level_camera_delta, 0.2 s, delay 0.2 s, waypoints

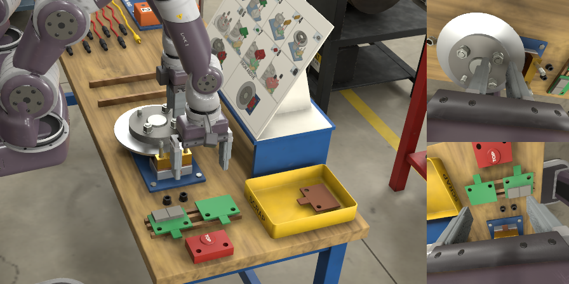R 23 909 1153, 0 100 0, -93 0 -36, 94. L -37 936 1407, -1 100 1, 37 1 -93, 31. Base. Camera 1070, 3 59 81, 100 -6 0

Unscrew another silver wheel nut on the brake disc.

R500500500 L498526500500490500500 B501500500
